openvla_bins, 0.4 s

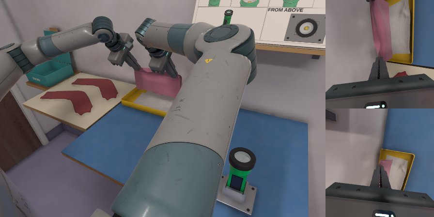R 47 -147 854, 35 35 87, -36 91 -22, 3. L -122 -194 940, 36 34 87, -35 91 -21, 3. Base. Camera 560, -8 -81 -58

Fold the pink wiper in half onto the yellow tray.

146 134 169 131 129 128 0 146 134 168 130 128 127 0 128 128 128
